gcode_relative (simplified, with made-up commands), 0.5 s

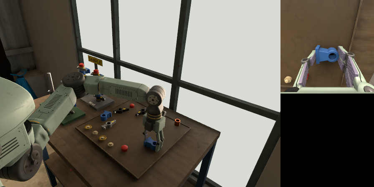R 612 -315 852, 0 0 -100, -28 -96 0, 61. Base. Camera 0 -486 1443, 82 32 -47, 37 -93 2

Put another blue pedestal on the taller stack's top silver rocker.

G91 G1 X3.3 Y22.2 Z41.5 A-0.1 B0.2 C-0.7 S51.0
